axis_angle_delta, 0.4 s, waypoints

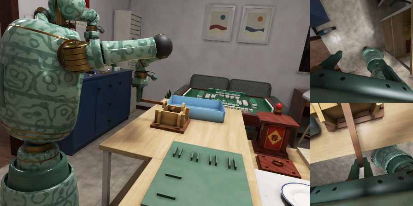R 480 -112 105, 0 -1 -100, -85 -53 0, 13. L 410 347 330, 0 0 -100, 0 -100 0, 110. Base. Camera -219 -1045 392, 64 73 -25, 76 -64 9

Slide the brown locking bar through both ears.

right position: 3.5 -5.7 0.0; rotation: 0.12 -0.97 -0.23 0.4; gripper: 0.0
left position: 0.0 0.0 0.0
base: 0.0 0.0 0.0
